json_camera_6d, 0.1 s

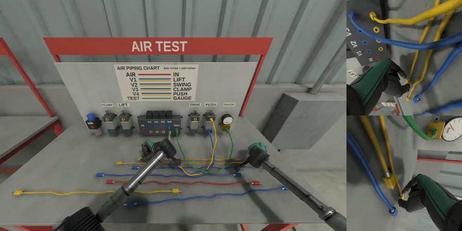R 477 227 622, 77 54 34, 0 -54 84, 7, tips 15 31 124, 15 63 125, 7 44 74, -10 40 66, -22 40 59. L -163 224 621, -76 60 23, 1 37 -93, 8, tips 15 -30 124, 15 -62 126, 6 -44 74, -10 -40 66, -21 -39 60. Base. Head 0 30. Camera 1395, 0 -84 -54
{"right": {"position": [0.477, 0.227, 0.622], "rotation": [-0.638, 0.650, 0.413, 0.002, -0.535, 0.845], "gripper": 0.007, "thumb": [0.015, 0.031, 0.124], "index": [0.015, 0.063, 0.125], "middle": [0.007, 0.044, 0.074], "ring": [-0.010, 0.040, 0.066], "little": [-0.022, 0.040, 0.059]}, "left": {"position": [-0.163, 0.224, 0.621], "rotation": [0.647, 0.705, 0.291, 0.013, 0.371, -0.929], "gripper": 0.008, "thumb": [0.015, -0.030, 0.124], "index": [0.015, -0.062, 0.126], "middle": [0.006, -0.044, 0.074], "ring": [-0.010, -0.040, 0.066], "little": [-0.021, -0.039, 0.060]}, "base": [0.000, 0.000, 0.000], "head": [-0.002, 0.520]}

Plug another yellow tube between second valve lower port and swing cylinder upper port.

{"right": {"position": [0.477, 0.230, 0.623], "rotation": [-0.638, 0.650, 0.413, 0.000, -0.536, 0.844], "gripper": 0.002, "thumb": [0.015, 0.035, 0.124], "index": [0.016, 0.059, 0.125], "middle": [0.007, 0.044, 0.074], "ring": [-0.010, 0.040, 0.066], "little": [-0.021, 0.040, 0.059]}, "left": {"position": [-0.163, 0.226, 0.623], "rotation": [0.647, 0.705, 0.289, 0.011, 0.371, -0.929], "gripper": 0.003, "thumb": [0.015, -0.033, 0.124], "index": [0.015, -0.057, 0.126], "middle": [0.006, -0.044, 0.074], "ring": [-0.010, -0.040, 0.066], "little": [-0.021, -0.039, 0.060]}, "base": [0.000, 0.000, 0.000], "head": [0.001, 0.518]}
